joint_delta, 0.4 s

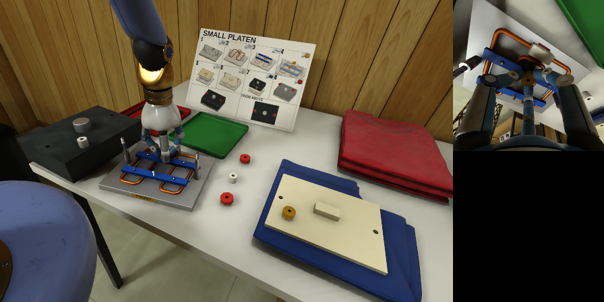R joints -10 40 -4 114 6 26 80, 475 46 49, 0 0 -100, 19 -98 0, 19, tips 0 -17 146, 15 9 146, -15 9 146. Torso joints 578. Camera 109 -271 416, 74 30 -60, 42 -90 7

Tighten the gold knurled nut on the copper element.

R401511383502664511900485t500514493i483489490m517489489
